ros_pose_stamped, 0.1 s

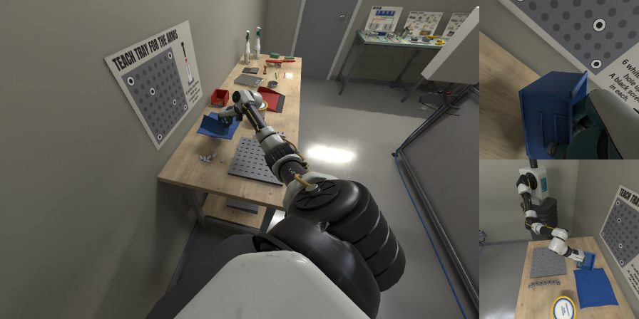R 594 -452 1005, 18 4 -98, 86 47 18, 0, tips 15 41 124, 20 55 125, 1 50 125, -13 47 122, -28 49 110. Base. Head -43 50. Camera 49 -58 1542, 47 -43 -77, -68 -74 0
pose: {position: {x: 0.5937, y: -0.4520, z: 1.0047}, orientation: {x: 0.510, y: 0.855, z: 0.063, w: 0.067}}
gripper: {position: 0.0000}
thumb: {thumb_x: 0.0149, thumb_y: 0.0413, thumb_z: 0.1237}
index: {index_x: 0.0205, index_y: 0.0545, index_z: 0.1253}
middle: {middle_x: 0.0015, middle_y: 0.0500, middle_z: 0.1251}
ring: {ring_x: -0.0132, ring_y: 0.0474, ring_z: 0.1217}
little: {little_x: -0.0277, little_y: 0.0492, little_z: 0.1096}
base: {forward: 0.0000, left: 0.0000, turn_left: 0.000}
head: {pan: -0.744, tilt: 0.875}

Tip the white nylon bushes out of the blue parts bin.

pose: {position: {x: 0.6036, y: -0.4713, z: 0.9998}, orientation: {x: 0.493, y: 0.860, z: 0.001, w: 0.132}}
thumb: {thumb_x: 0.0100, thumb_y: 0.0713, thumb_z: 0.1077}
index: {index_x: 0.0193, index_y: 0.0318, index_z: 0.1134}
middle: {middle_x: 0.0055, middle_y: 0.0381, middle_z: 0.1190}
ring: {ring_x: -0.0120, ring_y: 0.0443, ring_z: 0.1202}
little: {little_x: -0.0276, little_y: 0.0491, little_z: 0.1096}
